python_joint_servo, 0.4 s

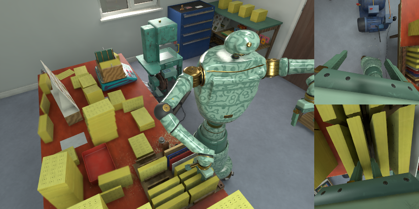R joints 94 46 -117 94 108 -73 140, 477 -276 142, 0 0 -100, -95 -32 0, 24. L joints 123 60 -100 126 131 -106 100, 408 246 412, 24 0 -97, 1 -100 0, 110. Torso joints 385. Base. Camera 948 -541 1156, -73 7 -68, 14 99 -4
right.servo_j([1.634, 0.802, -2.043, 1.633, 1.876, -1.272, 2.444])
right.gripper.move(0.024)
left.servo_j([2.154, 1.040, -1.751, 2.201, 2.280, -1.850, 1.746])
left.gripper.move(0.110)
torso.move(0.385)
base.move(0.000, 0.000, 0.000)

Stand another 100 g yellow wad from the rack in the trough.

right.servo_j([1.839, 0.851, -2.051, 1.733, 2.053, -1.435, 2.496])
right.gripper.move(0.022)
left.servo_j([2.155, 1.041, -1.750, 2.202, 2.282, -1.851, 1.746])
